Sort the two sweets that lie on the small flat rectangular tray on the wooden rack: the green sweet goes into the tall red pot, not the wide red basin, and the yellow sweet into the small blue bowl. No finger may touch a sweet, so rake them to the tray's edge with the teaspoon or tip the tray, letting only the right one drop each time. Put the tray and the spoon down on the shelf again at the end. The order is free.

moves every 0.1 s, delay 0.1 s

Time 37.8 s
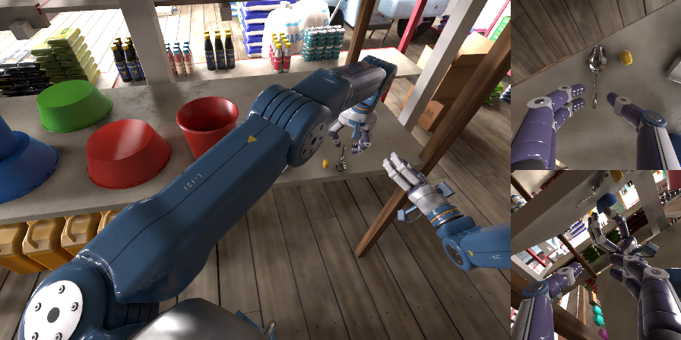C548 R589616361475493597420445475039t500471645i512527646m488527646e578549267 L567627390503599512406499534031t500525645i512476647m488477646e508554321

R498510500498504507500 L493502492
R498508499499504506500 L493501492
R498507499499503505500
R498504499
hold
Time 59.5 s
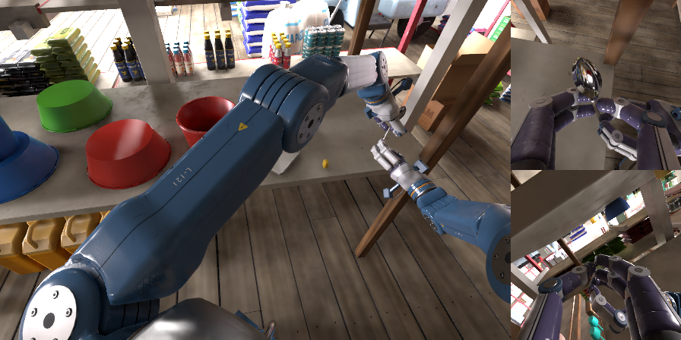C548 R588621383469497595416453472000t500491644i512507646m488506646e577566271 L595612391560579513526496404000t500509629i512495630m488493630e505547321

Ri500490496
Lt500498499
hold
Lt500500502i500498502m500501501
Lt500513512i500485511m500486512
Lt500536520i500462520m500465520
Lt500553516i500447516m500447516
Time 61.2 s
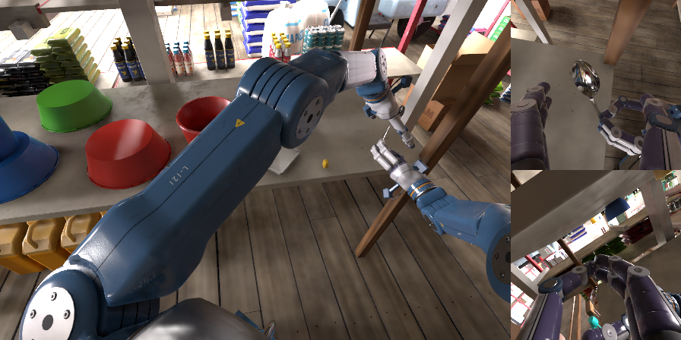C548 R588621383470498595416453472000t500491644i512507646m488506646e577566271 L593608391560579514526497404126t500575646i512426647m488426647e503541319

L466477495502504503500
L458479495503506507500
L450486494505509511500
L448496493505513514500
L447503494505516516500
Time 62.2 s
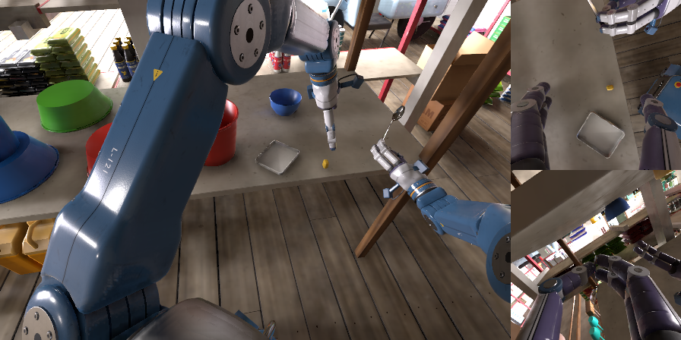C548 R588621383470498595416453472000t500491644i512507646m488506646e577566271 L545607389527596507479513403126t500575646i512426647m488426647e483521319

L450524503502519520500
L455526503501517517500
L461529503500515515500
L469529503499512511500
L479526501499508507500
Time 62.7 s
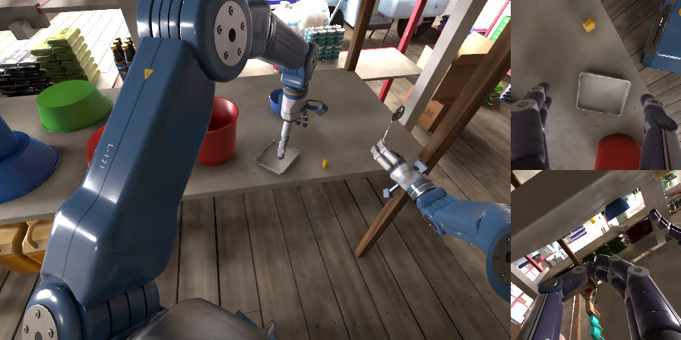C548 R588621383470498595416453472000t500491644i512507646m488506646e577566271 L522621391501600504447504415126t500575646i512426647m488426647e480526324

L487521499499504504500
R498498497 L494514498
L497506499500500500500
L498502498
R497498497 L498500498
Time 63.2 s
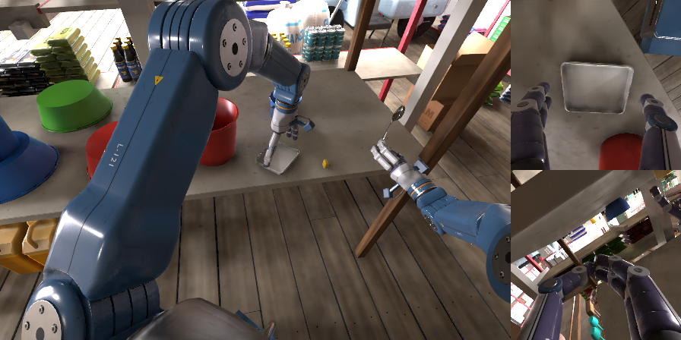C548 R588621383470498595416453472000t500491644i512507646m488506646e577566271 L517629391497600503443500418126t500575646i512426647m488426647e480529327

hold
Ri500489495m500494498
L498500499
L498502499
L497504498
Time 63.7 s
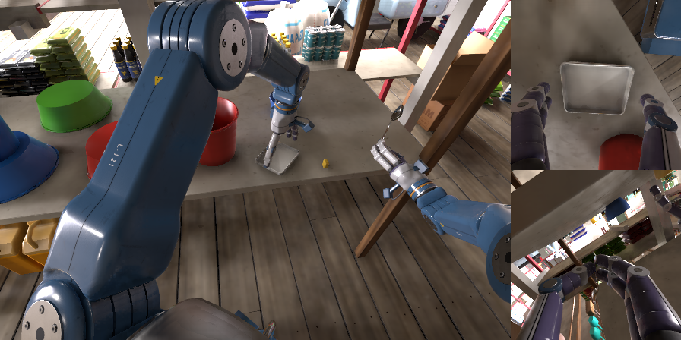C548 R588621383470498595416453472000t500491644i512507646m488506646e577566271 L517630391497600503443500418126t500575646i512426647m488426647e480529327

L497505498
L497505498
Ri500490495m500492496 L497504499500501500500
L498504499
L498505499
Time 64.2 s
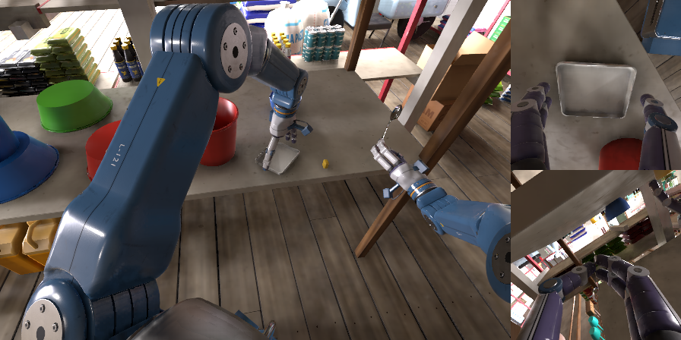C548 R588621383470498595416453472000t500491644i512506646m488506646e577566271 L517633391497600503442500419126t500575646i512426647m488426647e480531328

L498505498
Ri500491496m500495498 L498505498
Rt500507497m500495498 L498504498
L498504499
Rt500506497i500497499 L498504499
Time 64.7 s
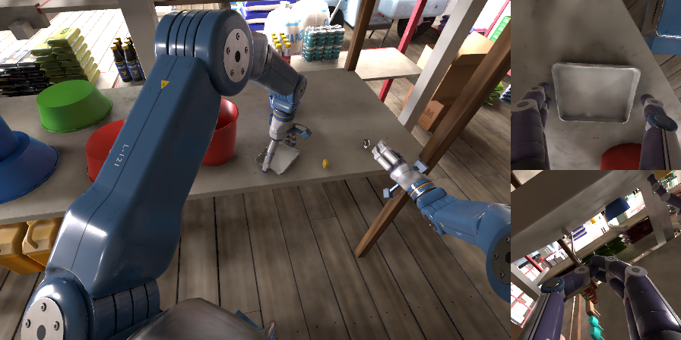C548 R588621383470498595416453472000t500496643i512500643m488503644e577566271 L517636391497600502442500419126t500575646i512426647m488426647e481532329

Rt500507497m500494498 L499504498
L499503498
hold
Ri500496499 L499499498
hold
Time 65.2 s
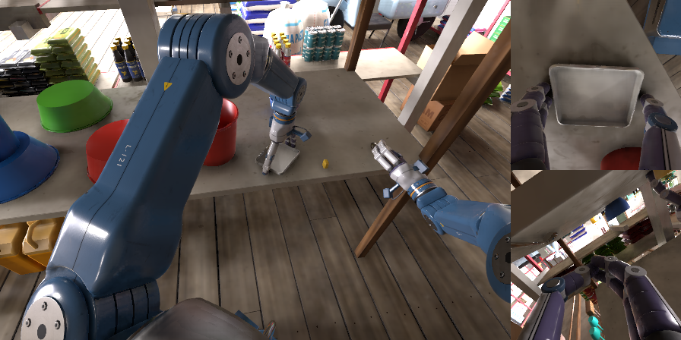C548 R588621383470498595416453472000t500496643i512501644m488503645e577566271 L517638391497600503442500419126t500575646i512426647m488426647e481533329

Rt500500499i500501501m500499500 L498499498
Rt500497501i500503502m500501501 Lt500492500i500508500m500508500
Ri500503501 Lt500488500i500512500m500512500
Ri500503501 Lt500489500i500512500
Lt500498501i500501501m500500501
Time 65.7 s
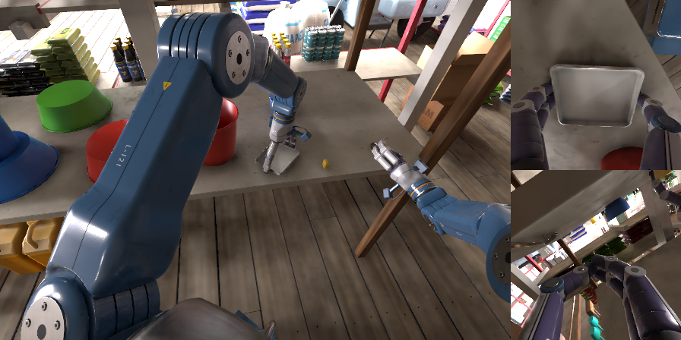C548 R588621383470498595416453472000t500493644i512503645m488504646e577566271 L517637391497600503442500419117t500568645i512434646m488434647e481533329

Lt500494503i500503502m500503502
Rt500501500i500499500m500499500 Lt500488504i500508503m500508503
Rt500506497i500496498m500496498 Li500510503m500510503
Rt500510495i500492496m500492496 Lt500487502i500511502m500511502
Rt500506497i500495498m500496498
Rt500499501i500501501m500501501
Lt500487502
R498498497t500498501m500502501 L498499498
R499498495t500493501i500507501m500507501 L499498498
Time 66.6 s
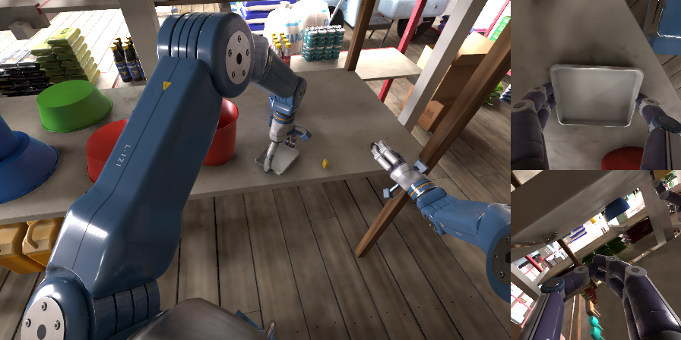C548 R588621383470498595416453472000t500494644i512504646m488504646e577566271 L517637391497600503442500419115t500566646i512434647m488434648e481532329

R500498492t500484501i500516501m500516501 L499496498
R501499490500500499500t500481501i500521500m500520500 L499494497500501500500
R502499489m500517500 L499491496500502500500
R502499487500499498500t500492500i500510500m500510500 L500490494500504500500
R502500485501499497500 L501489490500505500500
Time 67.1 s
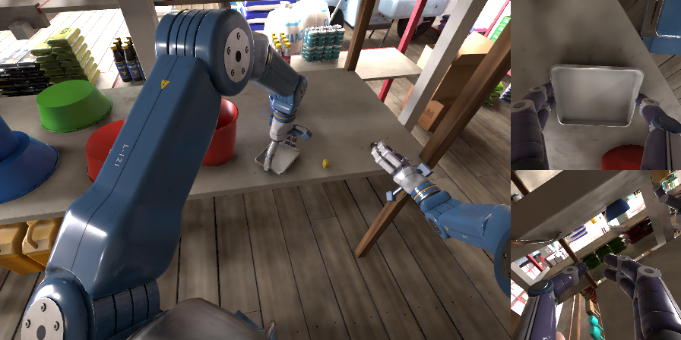C548 R590622379470498595416454472031t500475646i512523646m488523647e579563270 L517635390497600502440500420115t500566646i512434647m488434648e481530327

R501502483501500495500 L502490483500507500500
R501503480502500493500 L505491478500509500500
R499503477503499491500 L507493472500511500500
R497506475503498489500 L509494468500512500500
R495507472505498485500 L511495467500513500500
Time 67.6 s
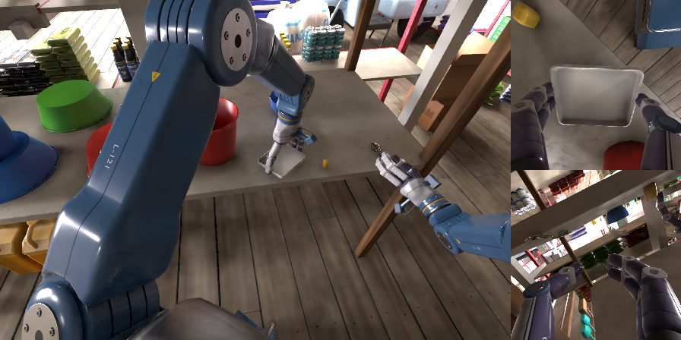C548 R591624371469499595411464471035t500473645i512526647m488525647e581560268 L520631381497600503429500429115t500566646i512434647m488434648e482524322

R492509469507499481500 L512497467500514500500
R487511467508498477500 L514499468499515500500
R484512467510498473500 L516500469499515499500
R482512469512498470500 L518500471500515499500
R481512469513499468500 L519502472500515500500
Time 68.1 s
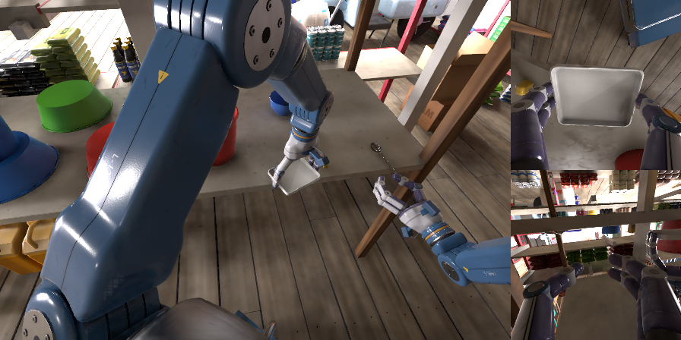C548 R587629355467499594406503467035t500473645i512526647m488526647e583556266 L527631365498600504413500450115t500566646i512434647m488434648e490517310

R480512470514499465500 L521503475499514500500
R480512474514499465500 L521504479499512499500
R481512478514499465500 L521505485499511499500
R482511480513499465500 L522507491499510499500
R484510484512500468500 L523507496499508499500
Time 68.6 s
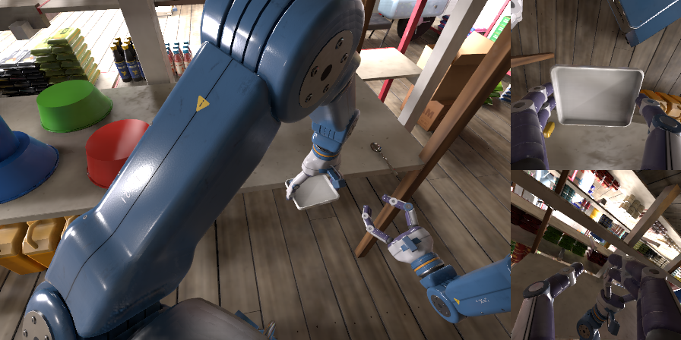C548 R577636341465498594429565474035t500473645i512526647m488526647e583558267 L538633353498600505404500473115t500566646i512434647m488434648e502519299

R486509488512500470500 L522508499499506499500
R488508492510499473500 L519508501500505499500
R490507494509499477500 L516508501500505499500
R492506496507500481500 L513506500500504499500
R493505498506500484500 L510505500
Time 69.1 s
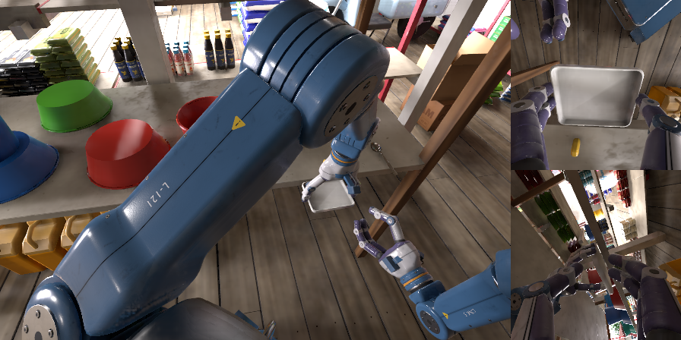C548 R570642335464499593475597491035t500473645i512526647m488526647e581562269 L550638354499600504401500485115t500566646i512434647m488434648e509527300

R494504500505499487500 L507504501
R496503500504499490500 L504503500
R497502500503500493500 L503502499
R497501500502500494500 L502501499
R497501500502500495500 L501501499
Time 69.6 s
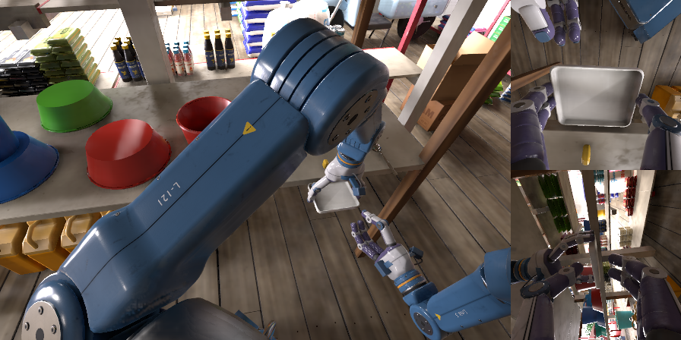C548 R568644335463500593494600498035t500473645i512526647m488525647e580563269 L553640355500600504401500485115t500566646i512434647m488434648e510529301

R498500501502500496500
R499500500 L500499498
hold
L499499498500501500500
hold
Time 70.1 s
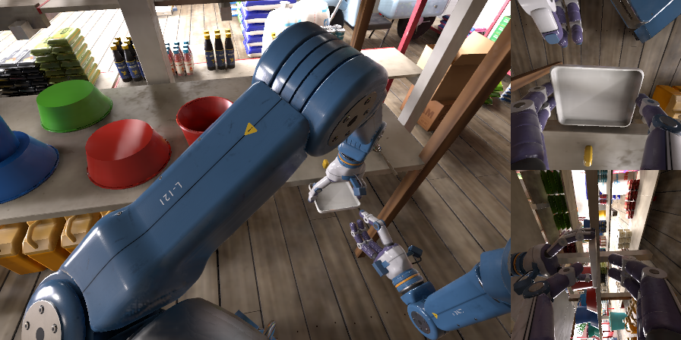C548 R568645336463499593500600501035t500473645i512526647m488525647e580564270 L554641355500600504401500486115t500566646i512434647m488434648e510530302

hold
R502498500500501500500t500505500i500495500m500495500
R505498502500503500500 L498498497
R511498504500505500500i500495500m500495500 L495498497
R517498507501506500500t500501500i500499500m500499500 L493499498
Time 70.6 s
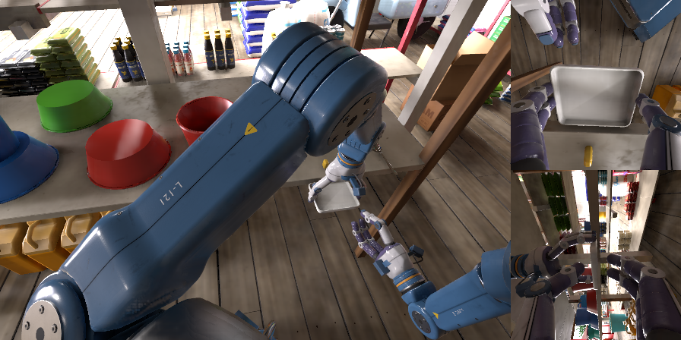C548 R570645337466500594500600500028t500477645i512522647m488522647e580564270 L553641355500600504401500486115t500566646i512434647m488434648e510530302

R523498512501509500500t500504499i500497499m500496499 L492499499
R528498516501511500500t500503500i500498500m500498500 L491499498
R530498518501512500500t500504499i500496499m500496499 L490499498
R532497520501513500500t500499500i500501500m500501500 L491498498
R531497522501513500500t500504499i500497499m500496499 L491498498
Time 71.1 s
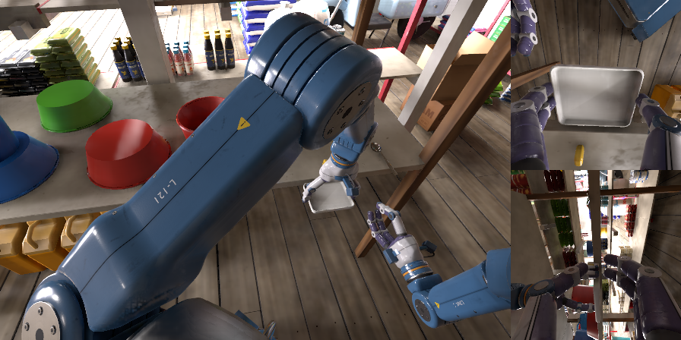C548 R585644345483498599500600502020t500481645i512518646m488518646e582566269 L549641355500600504401500486115t500566646i512434647m488434648e508528303

R529496524501513500500t500499501i500500501m500501501 L491499498
R526495524501511501500 L491499498
R522494524501510502500 L493499499
R516495522501508501500 L495499499
R509495518501506501500 L496499498
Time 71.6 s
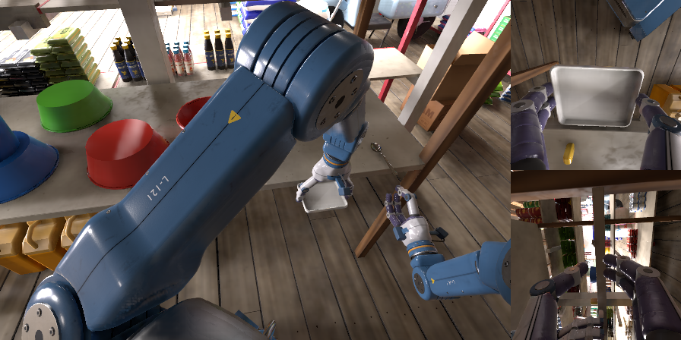C548 R599643357501496600499600504021t500480645i512518647m488518647e581569270 L545641356500600504401500486115t500566646i512434647m488434648e506526303

R504496512
R501497507
hold
hold
hold
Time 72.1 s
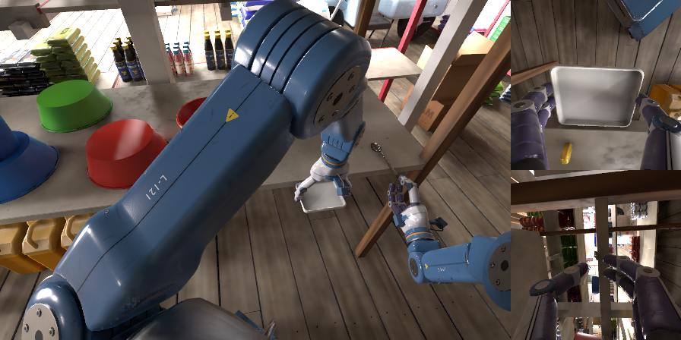C548 R602642364507495600499600505021t500480646i512518647m488519647e579571271 L544641356500600504401500486115t500566646i512434647m488434648e506526303

hold
R498498501t500501500m500499500
R498498503i500499500
R498498507
R499498510m500499500
R499498511t500501500i500499500m500499500
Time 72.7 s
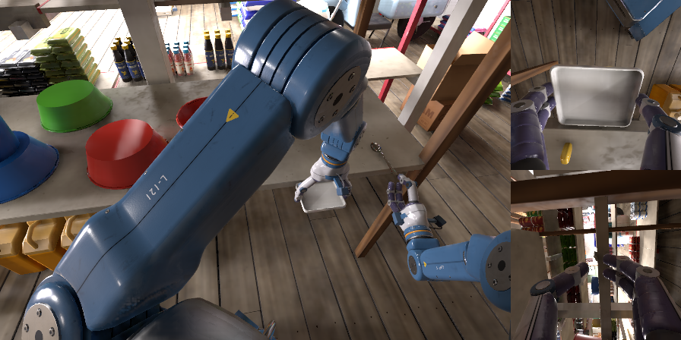C548 R602642366507495600499600505020t500481646i512518647m488518647e578573271 L544641356500600504401500486115t500566646i512434647m488434648e506526303

R498497511
R498497511t500504499i500496499m500496499
R498497510t500501500i500499500m500499500
R499498507t500503499i500497499m500497499
R499498504t500500501i500499500m500499500
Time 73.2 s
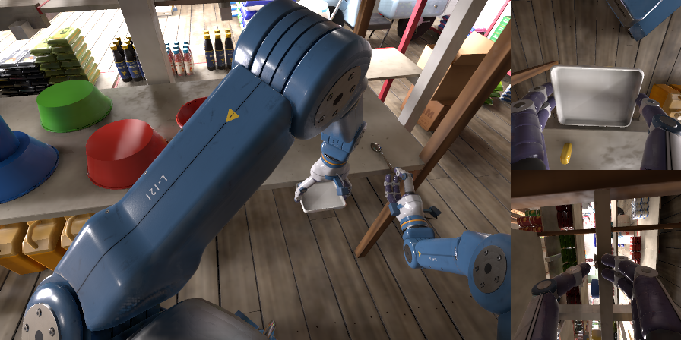C548 R603641373507495600499600505015t500483645i512516646m488515647e577576272 L544641356500600504401500486115t500566646i512434647m488434648e506526303

Ri500499500m500499500
Ri500501500m500501500
Rt500505500i500496500m500496500
Rt500506499
Rt500506499
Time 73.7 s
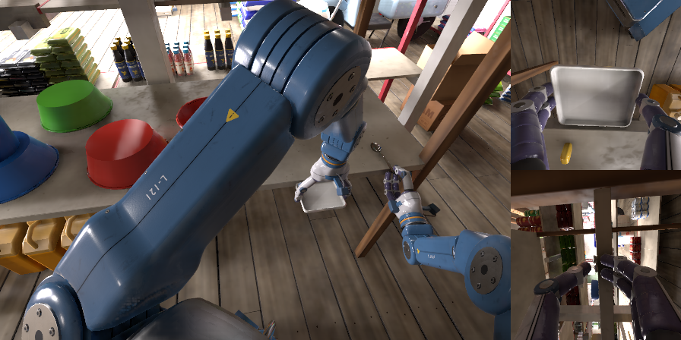C548 R603641374507495600499600505008t500487646i512513646m488512646e577576272 L544641356500600504401500486115t500566646i512434647m488434648e506526303

Rt500505500i500495500m500495500
Rt500505500m500495500
Rt500504500i500495500
Rt500503500i500495500m500495500
Rt500502499i500499499m500499499
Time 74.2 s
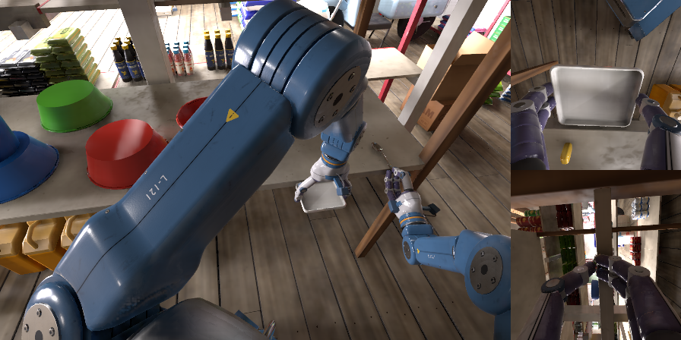C548 R603641374507495600499600505000t500493646i512507647m488507647e577576272 L544641356500600504401500486115t500566646i512434647m488434648e506526303

Rt500505497i500498498m500497498
Rt500508495i500496497m500496497
Rt500507496
Rt500507497m500496498
Rt500505498
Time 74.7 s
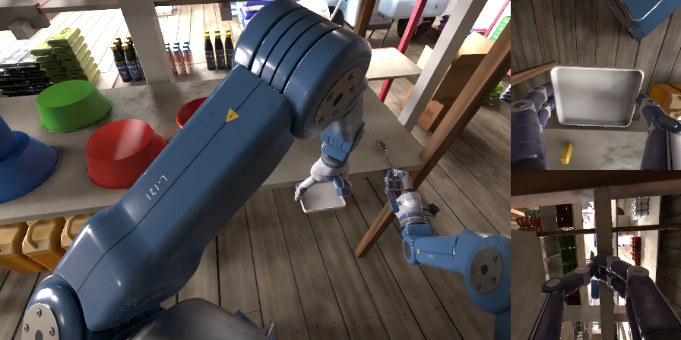C548 R603641374507495600499600505000t500496643i512505645m488504645e577576272 L544641356500600504401500486115t500566646i512434647m488434648e506526303

Rm500497499
hold
hold
R498498499499500500500t500503499m500499500
R498497499498499500500i500498500
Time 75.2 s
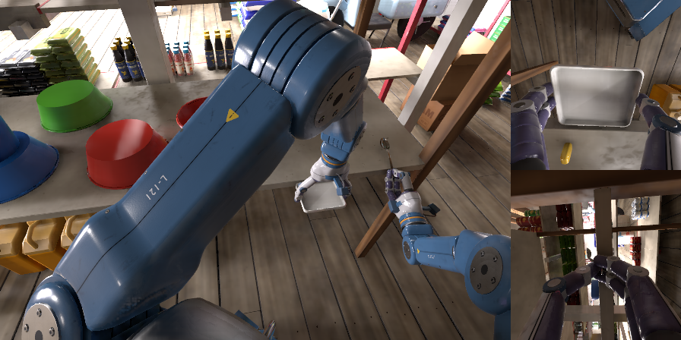C548 R603641374507495600499600505000t500497643i512504645m488503644e577576272 L544641356500600504401500486115t500566646i512434647m488434648e506526303

R497495499495498500500t500502499i500499500
R496493498493497499500
R495492498491495498500
R493492498490493497500t500502500
R492492497491492496500t500501500m500500501
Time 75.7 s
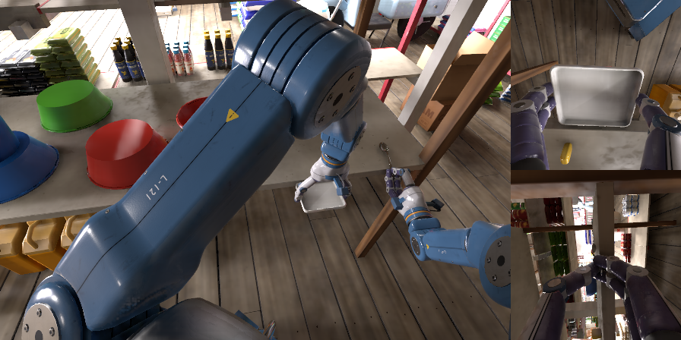C548 R601639374500509600502600491000t500497643i512504645m488504645e577567271 L544641356500600504401500486115t500566646i512434647m488434648e506526303

R490492497493490496500
R487493498494488496500m500498500
R486493498495487495500t500502499m500498499
R485494497496487494500i500499500
R485494497496486494500
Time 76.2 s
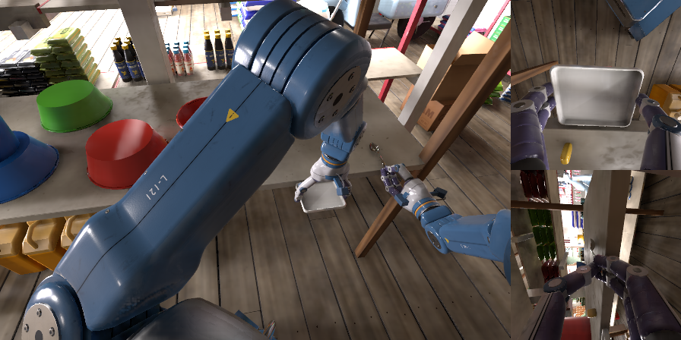C548 R596637374483519597512598482000t500497644i512504645m488504646e578561270 L544641356500600504401500486115t500566646i512434647m488434648e506526303

R484495498497486495500
R485495498498486495500
R485496498500486495500
R484496499501486495500
R484496499501486495500
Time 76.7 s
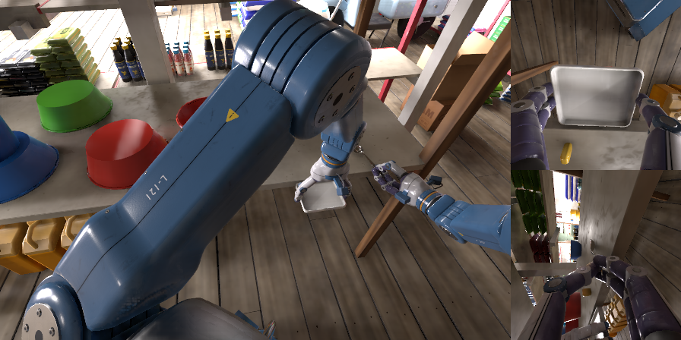C548 R588635374460526588528595485000t500497644i512504645m488504646e580562269 L544641356500600504401500486115t500566646i512434647m488434648e506526303

R484496499501486495500
R484496499502486495500
R484497499502487496500
R486496498502489496500
R488496497501491497500
